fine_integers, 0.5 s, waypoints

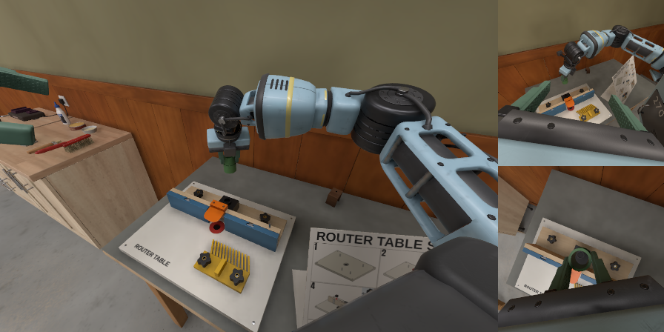R 591 -142 272, 39 -7 -92, -18 -98 0, 35. L 401 140 526, 25 -88 -40, -96 -17 -21, 110. Base. Camera 105 -31 593, 77 -28 -57, -34 -94 0
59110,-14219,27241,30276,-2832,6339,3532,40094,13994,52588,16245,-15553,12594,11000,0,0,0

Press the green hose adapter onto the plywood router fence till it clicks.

59637,-12391,16316,30021,-4030,6393,2612,40092,13985,52615,16237,-15551,12598,11000,-9,-9,0
